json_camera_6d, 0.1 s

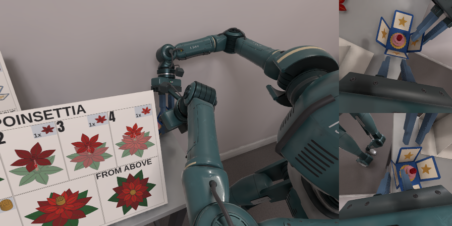R -9 -4 753, 2 100 4, -71 4 -70, 28. L -4 48 657, -36 41 84, 80 -33 50, 30. Base. Camera 539, 10 -75 -65
{"right": {"position": [-0.009, -0.004, 0.753], "rotation": [0.699, 0.017, -0.714, -0.714, 0.039, -0.699], "gripper": 0.028}, "left": {"position": [-0.004, 0.048, 0.657], "rotation": [-0.482, -0.851, 0.208, 0.799, -0.330, 0.502], "gripper": 0.030}, "base": [0.000, 0.000, 0.000]}

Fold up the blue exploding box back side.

{"right": {"position": [-0.008, -0.005, 0.752], "rotation": [0.700, 0.019, -0.714, -0.714, 0.040, -0.699], "gripper": 0.028}, "left": {"position": [-0.004, 0.048, 0.657], "rotation": [-0.484, -0.850, 0.210, 0.799, -0.331, 0.501], "gripper": 0.030}, "base": [0.000, 0.000, 0.000]}
